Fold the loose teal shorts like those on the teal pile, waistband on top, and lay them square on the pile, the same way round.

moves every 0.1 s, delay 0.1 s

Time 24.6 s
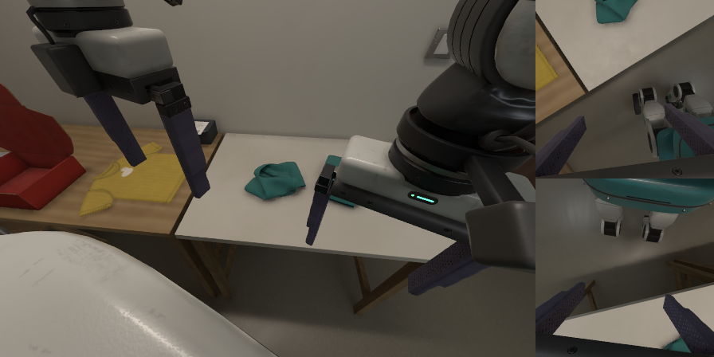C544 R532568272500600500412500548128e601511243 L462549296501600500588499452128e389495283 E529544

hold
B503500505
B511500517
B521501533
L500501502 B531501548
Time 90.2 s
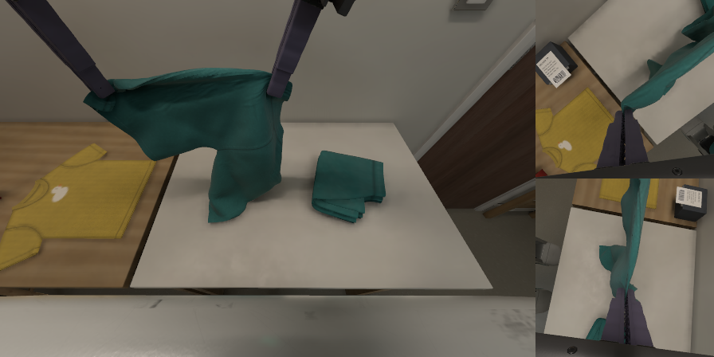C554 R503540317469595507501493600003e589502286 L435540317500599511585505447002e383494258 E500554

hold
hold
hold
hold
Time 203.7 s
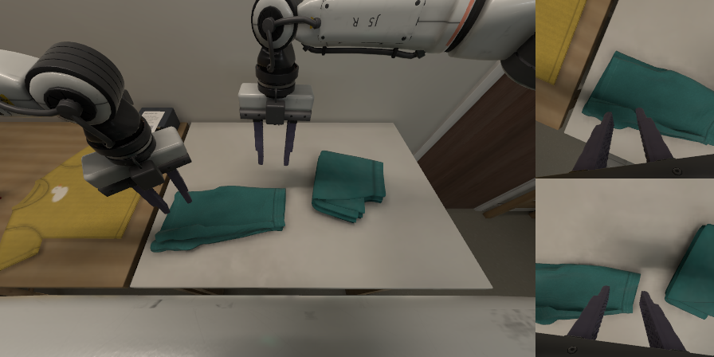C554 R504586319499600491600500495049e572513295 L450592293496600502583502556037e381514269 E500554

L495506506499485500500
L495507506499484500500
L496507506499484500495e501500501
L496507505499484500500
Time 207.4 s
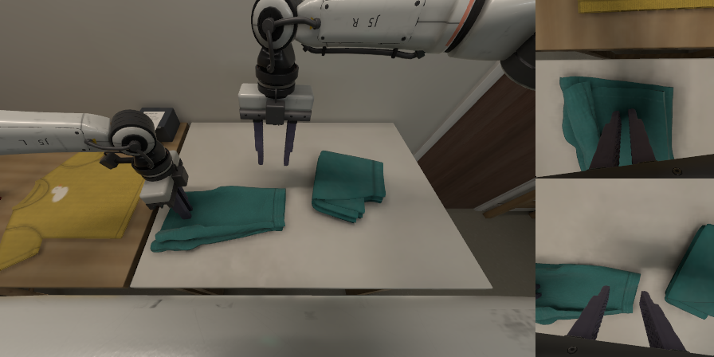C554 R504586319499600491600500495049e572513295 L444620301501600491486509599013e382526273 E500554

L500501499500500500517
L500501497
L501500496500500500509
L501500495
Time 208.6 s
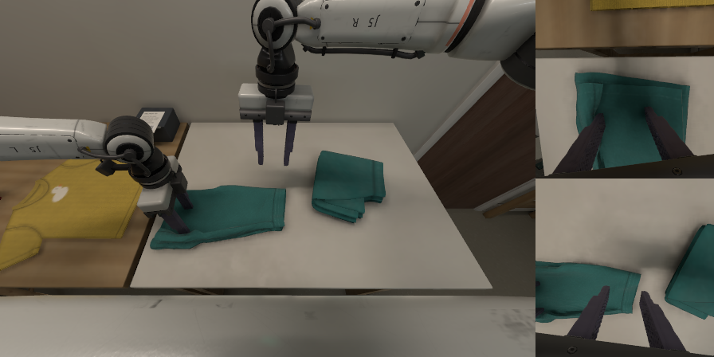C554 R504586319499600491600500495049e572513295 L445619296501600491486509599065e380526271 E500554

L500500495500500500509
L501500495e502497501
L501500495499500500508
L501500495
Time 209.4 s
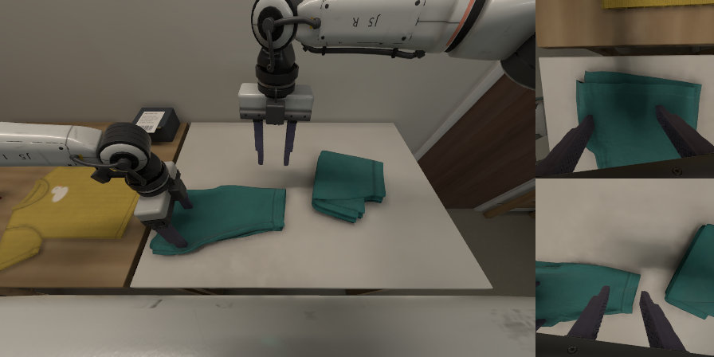C554 R504586319499600491600500495049e572513295 L446619292501600492486508599100e380525270 E500554

L501500495
L500500497
hold
hold
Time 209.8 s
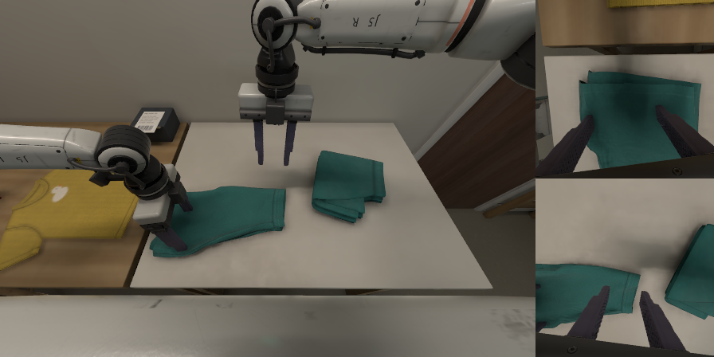C554 R504586319499600491600500495049e572513295 L446619290501600492486508599100e379525270 E500554

hold
R496502501500500500503 L500488500
R492504502499500500505 L500477500
R491505501 L500476500
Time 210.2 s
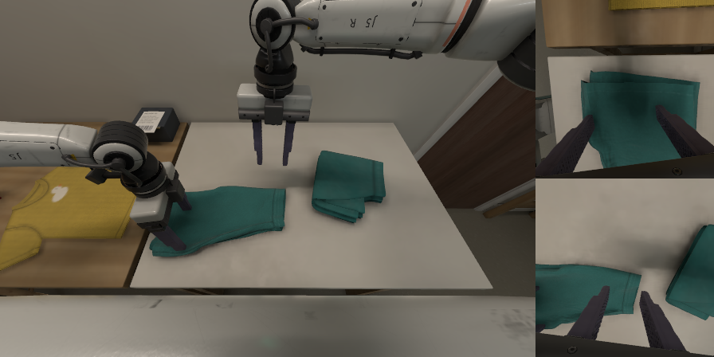C554 R502587320499600491600500495049e571514295 L446614290501600492486508599100e379524269 E500554

R491505501499500500507 L500480500500502500496
R491505502499500500500 L501485500501507500500
R491505502499500500500 L501488500502512500493
R491505501499500500500 L503490499502514500500
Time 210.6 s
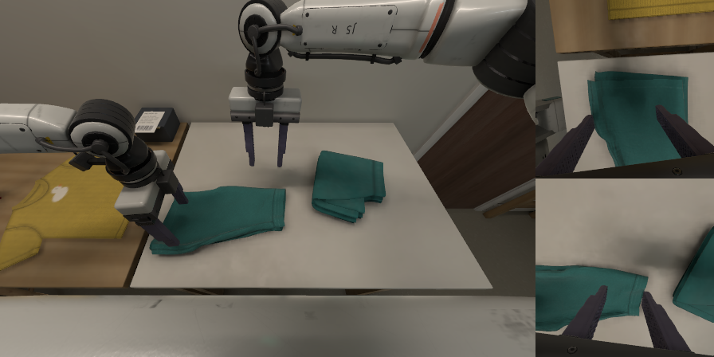C554 R499589320500599489600500495056e567515296 L446607290501600493493507600098e378521267 E500554

R491504501499500500500 L504491498502515500497e502493501
R491504501 L505492498502515500500e503492502
R491504501 L505492498502514500497
R491505501 L506493497502514500500
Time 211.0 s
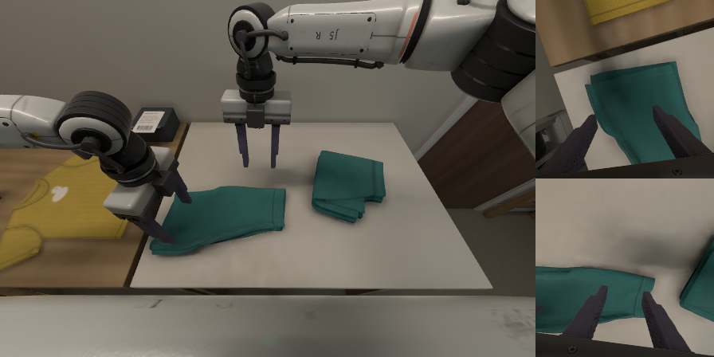C554 R495591321500599488600500495056e563517297 L448603289499600496516504599087e379519268 E500554

R491505501 L506494497502514500496
R491504501 L507494497502514500500
R491504500 L507495497502514500497
R491504500 L507496497502514500500
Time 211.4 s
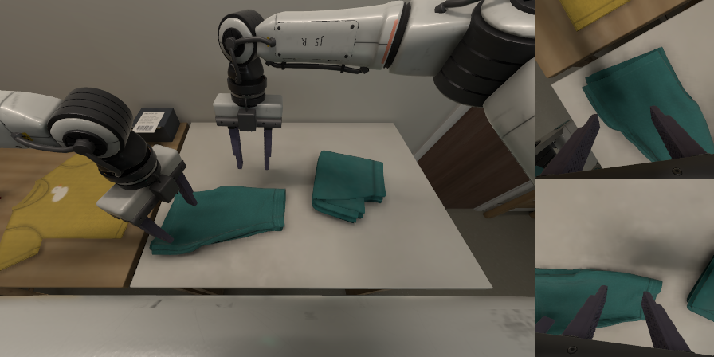C554 R491593321500599488600500495056e559518297 L451601287499600499536501593080e380517269 E500554

R491504500 L508496497502514500497
R491504500 L507497497502514499500
R490505499 L507498498502514499497
R490505499 L506499498502515500500
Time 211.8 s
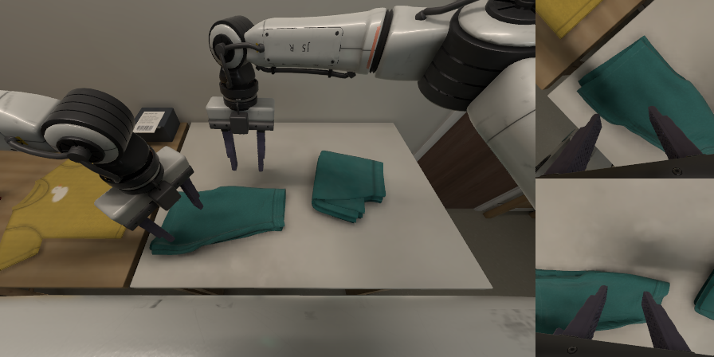C554 R486595321500599488600500495056e554520297 L454599286500600503558497582074e382516270 E500554

R491504500 L506500498502515501500e505496505
R490504499 L505500499502514501500e506495504
R490504499 L505500499502514501496
R490504499 L505500499502514501500
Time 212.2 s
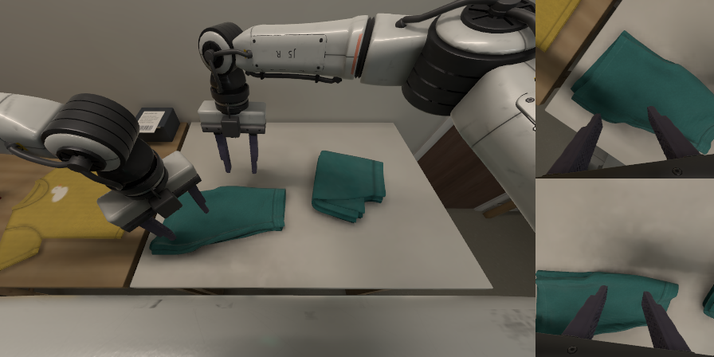C554 R483596321500599488600500495056e551521297 L456599286499600506572496569070e383515272 E500554

R491504499 L505500499502514502500
R491504498 L505501499503514502500
R490504498 L506501499502514501496
R490503498 L505501499502514501500
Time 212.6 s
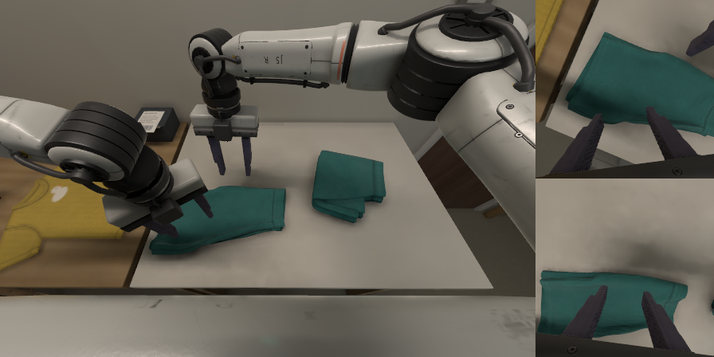C555 R479598320500599488600500495056e547522296 L458599285499599510586496552066e386514274 E500554

R490504498 L505501500502514502500
R491504498 L505502500502514502500
R490504497 L506502500502514501496
R490504497 L506502499502514501500e505496504
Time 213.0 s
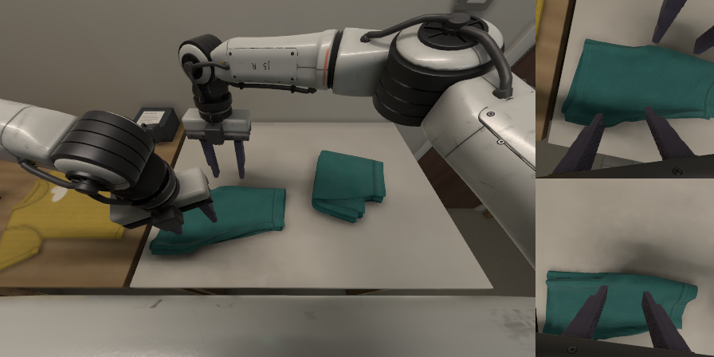C555 R474600319500599488600500495056e542523296 L461600285499599513595497532062e388514277 E500554

R490504497 L505503500502514502500
R491503497 L505504501502515502500
R491503497 L505504500502515501496
R490504497 L505504500502514501500
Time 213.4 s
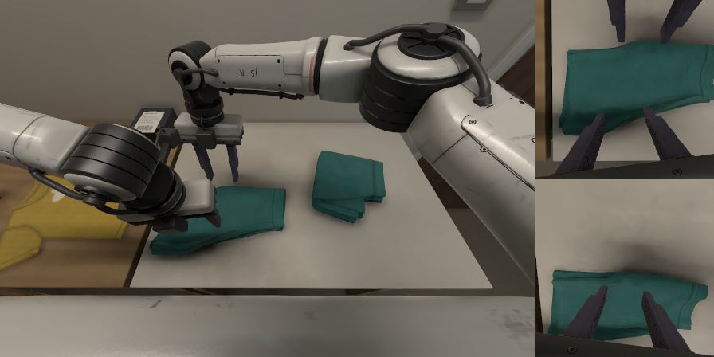C555 R470601318500599488600500495056e538525295 L463601285500599517599498510058e391514279 E500554

R490504497 L505505500502513502500
L504503500501508501500
hold
R500500500
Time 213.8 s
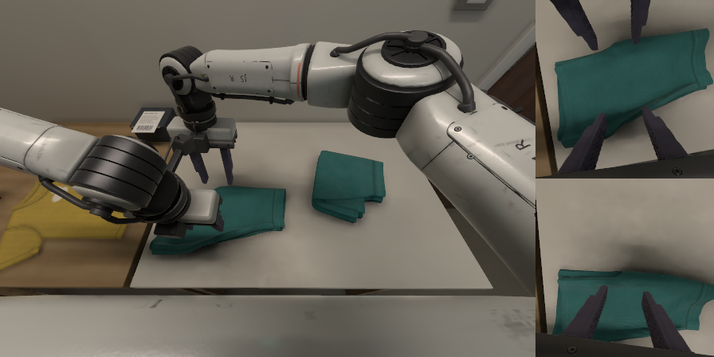C555 R467603317500599488600500495056e535526294 L465603285501598519600500495058e393514280 E500554

hold
R500501500 L499502501
R499507497 L498508502498500500500
R497514494501501500500 L497514503496501500500
R497517494 L497517503496501501500
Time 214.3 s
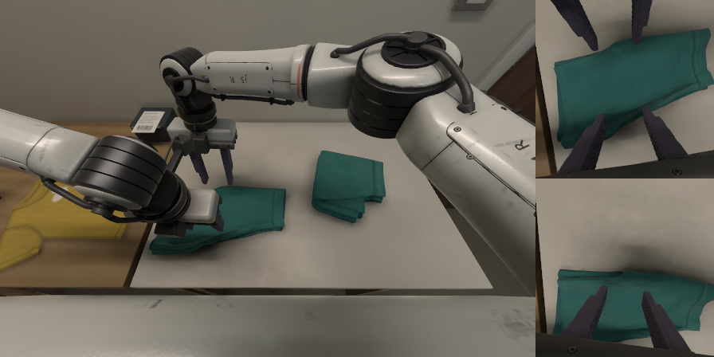C554 R467604316500599488600500495056e535527294 L464604285501598517600500495058e392515280 E500554

R498517495502501500500 L497518502496501501500
R498517497 L498518501496502500500
R499518498501501500500 L498517501496501500500
R499518499 L499517500e503507504
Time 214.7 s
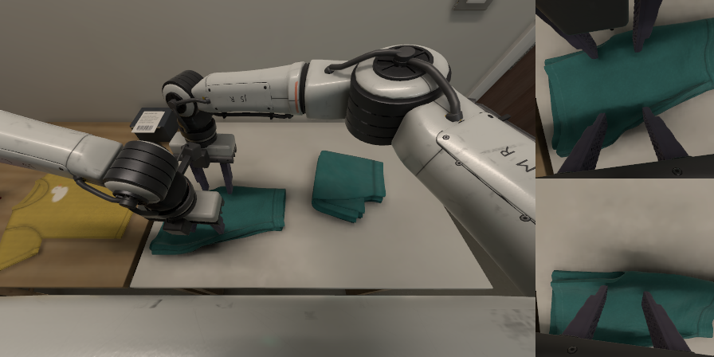C554 R466611314500600490600500493056e534530294 L463612286501599511600500493058e392520281 E500554

R500517499 L501517500e505507505
R500515500 L500514500e502507503
R500511500 L500510500
R500505500 L500505500
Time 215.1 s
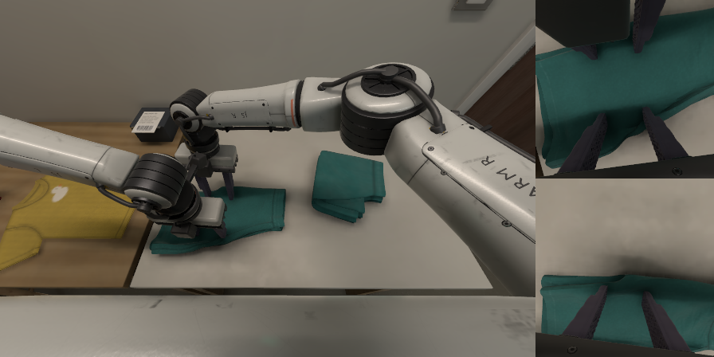C554 R465619314499600491600500492056e534534294 L463619286500600509600500493058e393524283 E500554

L500502500
hold
hold
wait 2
R500502501500501500500 L500503499499501500500
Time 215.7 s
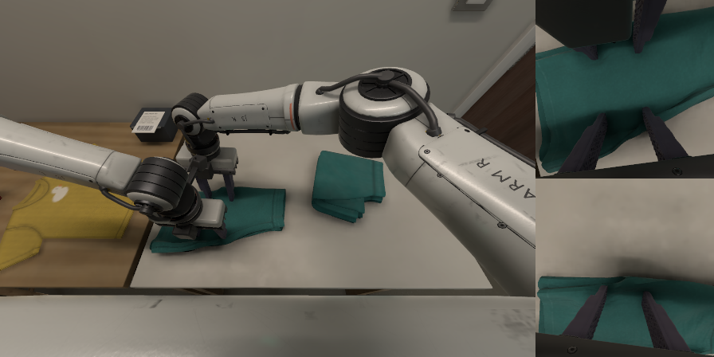C554 R465620314500600491600500493056e534534294 L463620287501600509600500493058e393525283 E500554

R500504501501501501494 L500504499499501500492
hold
R500503500500500500500 L500504499
hold
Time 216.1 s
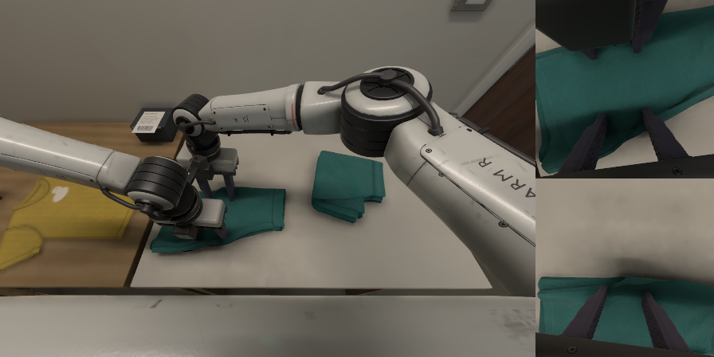C554 R465620314499600492600500492050e534534294 L463620287501600509600499492050e393525283 E500554

hold
hold
R500503500500500500494 L499504499500500501495
hold
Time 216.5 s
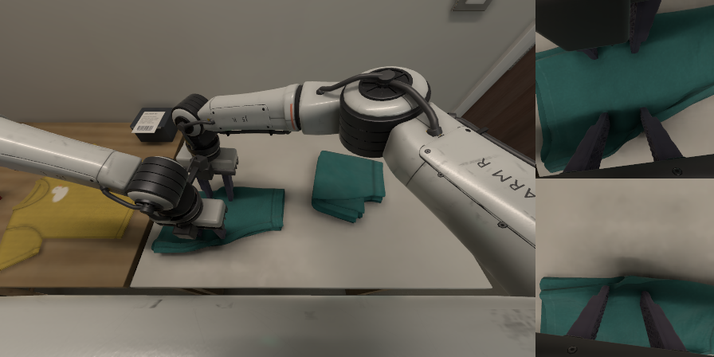C554 R465620314499600492600500492045e534534294 L464620287501600509600499492045e393525283 E500554

hold
R499503500499500501494 L498504499499500500493
hold
L498504499500500501500
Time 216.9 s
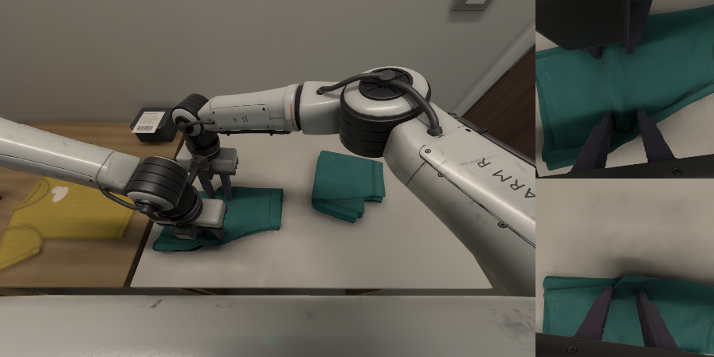C554 R465620314499600492600500492039e534534294 L464620287502600508600499492039e393525283 E500554

R500503500500500500494 L498504499500500501494
hold
hold
hold
R500503500500500500494 L498504499499500501494
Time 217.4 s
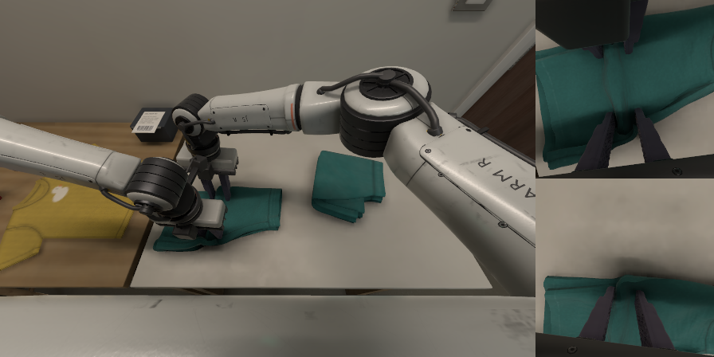C554 R465620314499600492600500492033e534534294 L464620286502600509600499492033e393525283 E500554

hold
L498504499500500501500
hold
R500503500499500500493 L498504499500500501493
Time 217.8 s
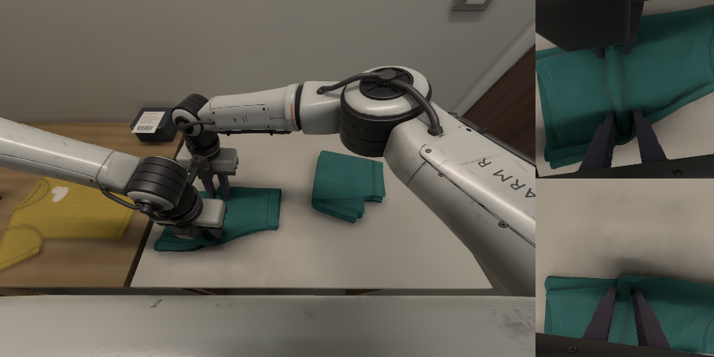C554 R465620314499600492600500492028e534534294 L464620286502600509600499492028e393525283 E500554

hold
hold
hold
R499504501500500500494 L498504500499500501494
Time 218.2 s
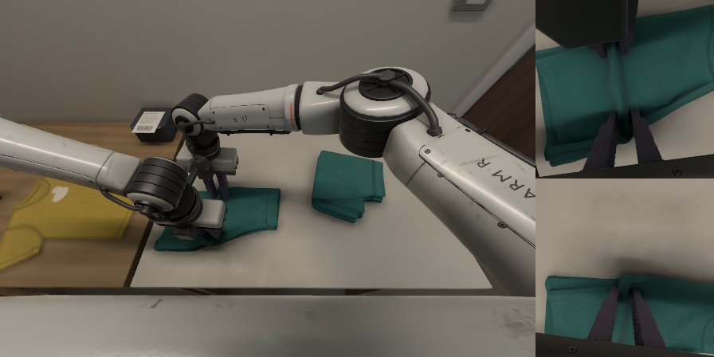C554 R465620314499600492600500492021e534534294 L464620286501600509600499492022e393525283 E500554

hold
hold
L499504499
R500503501500501501493 L499504499500500500493
hold
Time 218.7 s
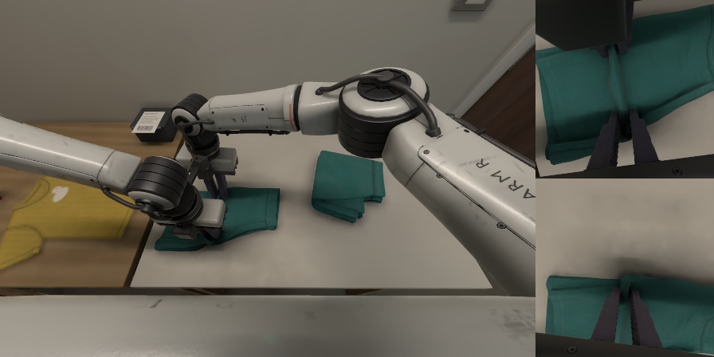C554 R465620314500600492600500492017e533534294 L463620287501600509600500492017e393525283 E500554

R501504501500500500500
hold
R500504501500500500494 L499504499499500501494
hold
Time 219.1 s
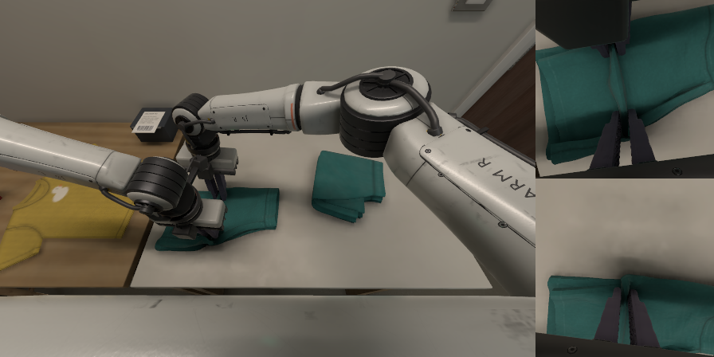C554 R465620314499600492600500492012e534534294 L463620287501600509600499492012e393525283 E500554

R501505501 L500505500500500500500
hold
R501505501500500500495 L500504499500500500495
hold
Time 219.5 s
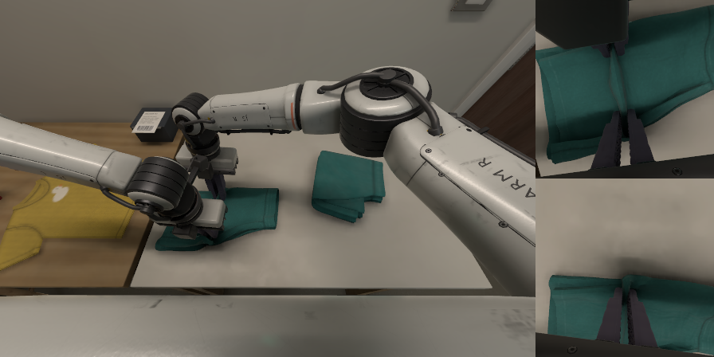C554 R465620314499600492600501492009e534534294 L463620287501600509600500492010e393525283 E500554

L500505499499500500500
hold
hold
hold
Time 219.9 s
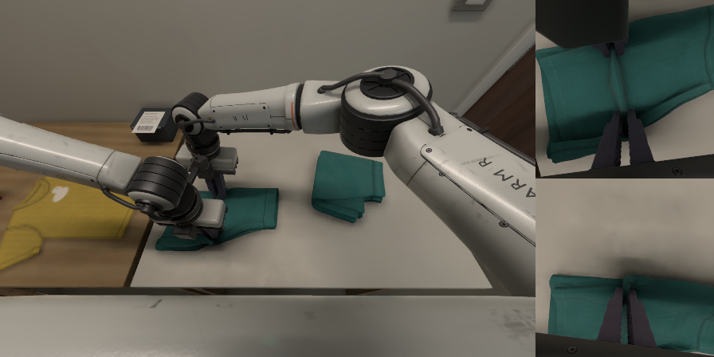C554 R465620314499600491600501492008e534534294 L463620287501600509600500492010e393525283 E500554

R501498501 L499496499
R501491501 L499488499
R500486501500501499500 L500484500
R500482501 L500481500
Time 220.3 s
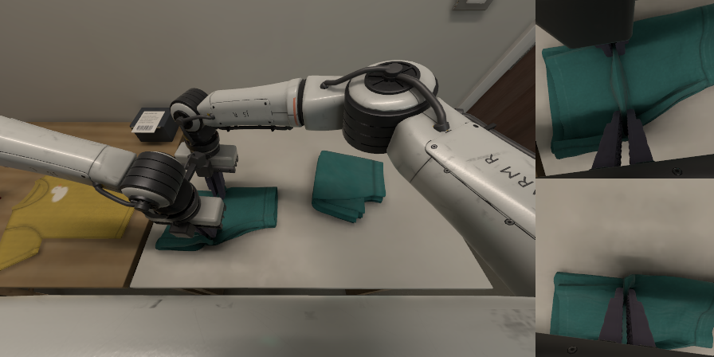C555 R465616314499600491600500492006e535532294 L463615286501600508600500492009e392522282 E500554

R501481501 L500481499500500500500
R501482501 L500481499
R502481502 L501481500
R503481502 L502482500e500487497
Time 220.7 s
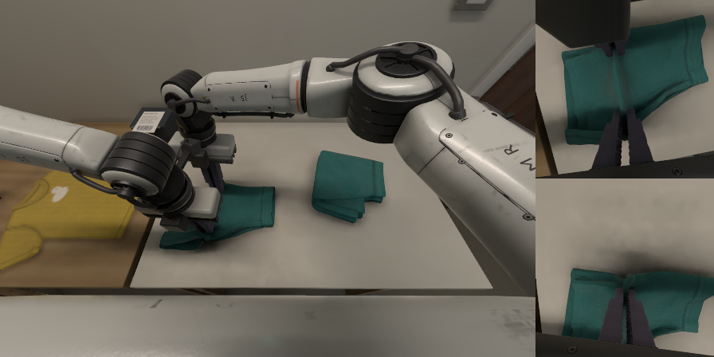C555 R466609314499600491600500491006e535528294 L463608286501600509600500492009e391519280 E500554

R504481502 L503482500e502487498
R504482502 L504482500e501488498
R505482502 L505482501
R506482502 L505482501
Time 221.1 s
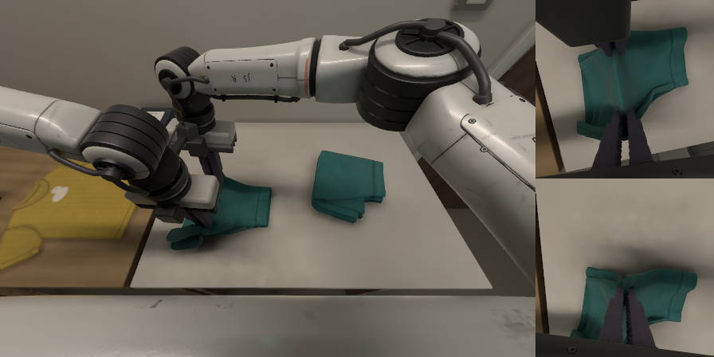C554 R467601314499600491600500491006e537524294 L465600287501600509600500492009e391513279 E500554

R507481502 L506482501
R507481502 L506483501500501500500
R507482502 L506483501
R506482503500501500500 L506483502
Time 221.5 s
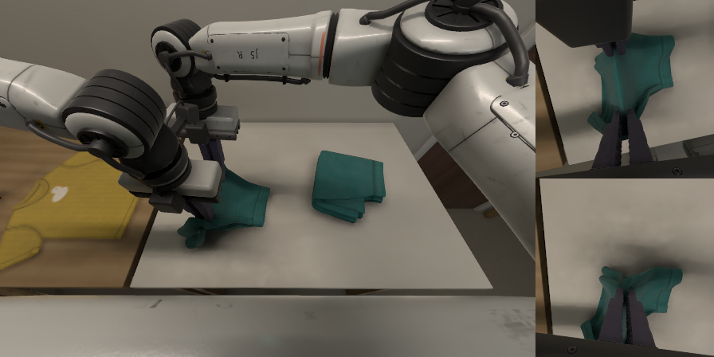C554 R470592315499600491600500491006e540519294 L467592287501600509600500491009e393509279 E500554

R507483503 L506483502
R508483503 L507483502499501500500
R508483502 L507483501
R508483502500501500500 L507484501500501500500
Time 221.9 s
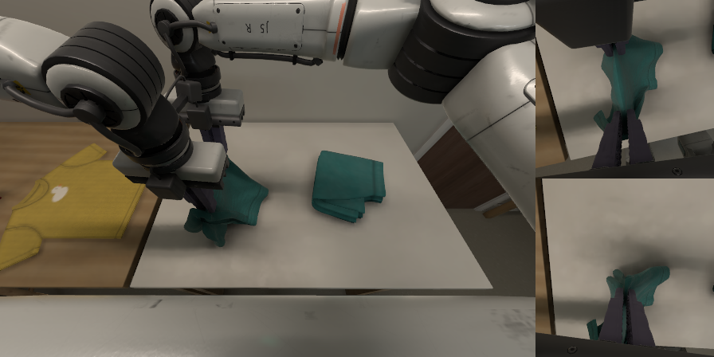C554 R473585316499600491600500490006e543515294 L470584288501600508600500490009e395506279 E500554

R509483503 L508484502e507489500
R509484504500501499500 L509484503e508488500
R510484504 L509484503500501500500
R510484503500501500500 L509484503
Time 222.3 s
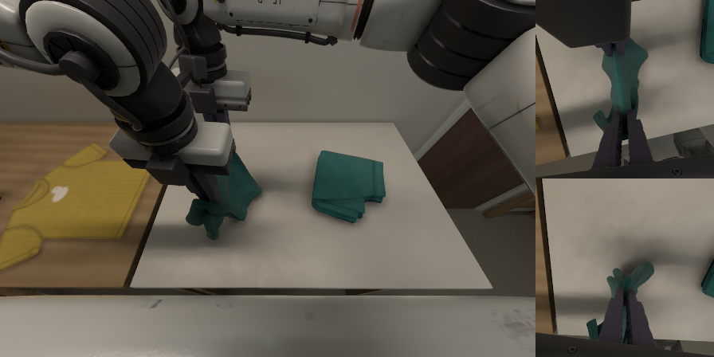C555 R477577317499600491599500489006e547511294 L474576289501600509599500489009e399500279 E500554

R510484503 L509484503
R511484504 L510485503499501500500
R512484504500501499500 L510485503
R511486503 L510486503
